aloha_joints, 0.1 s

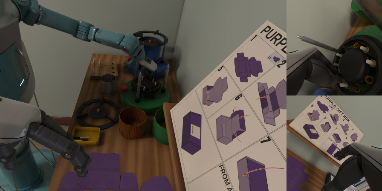R joints 105 77 -64 106 -105 75 -151, 523 -408 445, 29 0 -96, 96 0 29, 96, tips 15 -12 123, 21 106 124, 4 106 125. L joints 61 37 -51 80 27 -73 28, 636 329 118, 0 29 -96, -100 -1 0, 0, tips 15 -38 125, 16 -57 127, 6 -43 74. Torso joints 305. Base. Camera 654 -554 710, -3 78 -63, 99 12 10
[1.057, 0.646, -0.888, 1.390, 0.467, -1.280, 0.486, 0.00, 0.015, -0.038, 0.125, 0.016, -0.057, 0.127, 0.006, -0.043, 0.074, 1.837, 1.343, -1.114, 1.856, -1.829, 1.301, -2.634, 1.00, 0.015, -0.012, 0.123, 0.021, 0.106, 0.124, 0.004, 0.106, 0.125, 0.305, 0.000, 0.000, 0.000]

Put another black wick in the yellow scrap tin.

[1.074, 0.653, -0.879, 1.408, 0.481, -1.310, 0.476, 0.00, 0.016, -0.045, 0.122, 0.018, -0.046, 0.123, 0.006, -0.043, 0.072, 1.838, 1.345, -1.113, 1.858, -1.828, 1.301, -2.634, 1.00, 0.015, -0.012, 0.123, 0.021, 0.106, 0.124, 0.004, 0.106, 0.125, 0.305, 0.000, 0.000, 0.000]
